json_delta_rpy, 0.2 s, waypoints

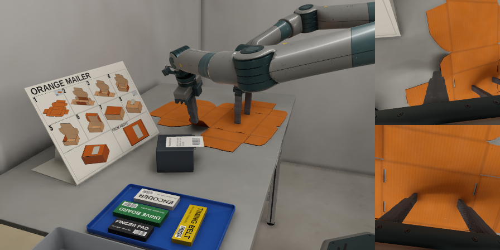R 651 -25 795, 0 0 -100, 6 -100 0, 110. L 751 202 836, 2 -34 -94, 5 -94 34, 0. Base. Camera 152 1242 1292, 48 -79 -37, -86 -52 -1

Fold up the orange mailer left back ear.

{"right": {"position": {"x": -0.7, "y": 0.0, "z": -10.9}, "rotation": {"roll": 0.0, "pitch": 0.1, "yaw": 0.0}}, "left": {"position": {"x": 2.3, "y": -30.4, "z": 10.9}, "rotation": {"roll": -9.7, "pitch": -0.5, "yaw": 0.0}}, "base": {"forward": 0.0, "left": -0.1, "turn_left": 0.0}}
